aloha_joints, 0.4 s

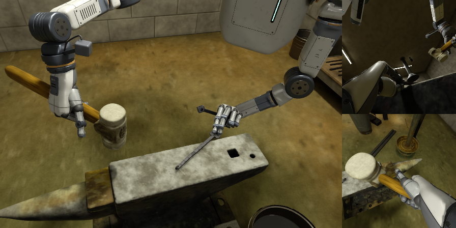R joints 73 38 -64 48 83 -78 16, 554 -252 85, -41 32 -85, 90 -1 -44, 0, tips 64 97 78, 21 33 77, 5 30 64, -11 29 57, -27 33 62. L joints 9 4 -80 50 -114 -107 131, 358 25 1, 99 11 3, 3 0 -100, 0, tips 15 -40 124, 23 -51 126, 8 -53 125, -10 -43 56, -22 -42 51. Torso joints 455. Camera 850 93 539, -64 -29 -71, -47 88 6
[0.150, 0.076, -1.394, 0.867, -1.996, -1.876, 2.283, 0.00, 0.015, -0.040, 0.124, 0.023, -0.051, 0.126, 0.008, -0.053, 0.125, -0.010, -0.043, 0.056, -0.022, -0.042, 0.051, 1.270, 0.665, -1.109, 0.838, 1.448, -1.368, 0.271, 0.00, 0.064, 0.097, 0.078, 0.021, 0.033, 0.077, 0.005, 0.030, 0.064, -0.011, 0.029, 0.057, -0.027, 0.033, 0.062, 0.455]

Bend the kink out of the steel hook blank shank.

[0.149, 0.076, -1.395, 0.866, -1.996, -1.877, 2.284, 0.00, 0.019, -0.071, 0.109, 0.018, -0.033, 0.117, 0.005, -0.040, 0.118, -0.010, -0.043, 0.055, -0.022, -0.042, 0.051, 1.133, 0.831, -1.074, 1.410, 1.439, -1.314, 0.656, 0.00, 0.064, 0.096, 0.079, 0.022, 0.031, 0.066, 0.006, 0.033, 0.057, -0.012, 0.032, 0.051, -0.027, 0.034, 0.059, 0.455]
